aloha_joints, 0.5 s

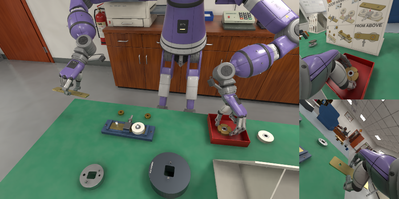R joints 43 86 -57 114 -10 -35 88, 477 -414 133, 38 -20 -91, 93 4 37, 17, tips 16 25 106, 18 68 109, 6 45 63, -10 43 56. L joints 61 52 -84 113 4 -80 139, 449 219 21, 31 -22 -93, -58 -82 0, 46, tips 15 -14 124, 24 -76 125, 6 -76 125, -10 -43 56. Torso joints 468. Base. Camera 912 40 534, -74 -20 -65, -22 97 -5
[1.067, 0.910, -1.464, 1.980, 0.074, -1.397, 2.434, 0.48, 0.015, -0.014, 0.124, 0.024, -0.076, 0.125, 0.006, -0.076, 0.125, -0.010, -0.043, 0.056, 0.757, 1.493, -1.001, 1.984, -0.173, -0.611, 1.528, 0.17, 0.016, 0.025, 0.106, 0.018, 0.068, 0.109, 0.006, 0.045, 0.063, -0.010, 0.043, 0.056, 0.468, 0.000, 0.000, 0.000]

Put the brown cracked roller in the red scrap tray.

[1.067, 0.911, -1.463, 1.979, 0.077, -1.396, 2.434, 0.59, 0.015, -0.009, 0.124, 0.024, -0.083, 0.125, 0.006, -0.083, 0.125, -0.010, -0.042, 0.058, 0.757, 1.495, -1.000, 1.986, -0.171, -0.612, 1.527, 0.02, 0.016, 0.030, 0.104, 0.018, 0.059, 0.104, 0.006, 0.045, 0.063, -0.010, 0.043, 0.056, 0.468, 0.000, 0.000, 0.000]
